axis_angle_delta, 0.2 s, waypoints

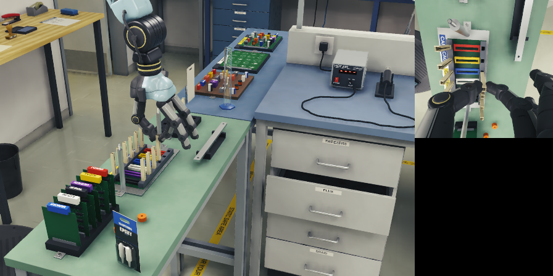R 565 -292 854, 5 -5 -100, 76 -65 7, 1, tips 0 -13 175, 30 94 176, 0 11 178, -30 95 176. Camera 258 -1472 1470, 32 83 -46, 93 -36 0

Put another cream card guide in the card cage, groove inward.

position: 0.0 0.0 -0.5; gripper: 0.0; thumb: 0.0 2.8 -1.5; index: 0.0 0.0 0.0; middle: 0.0 -4.4 -3.0; ring: 0.0 0.0 0.0
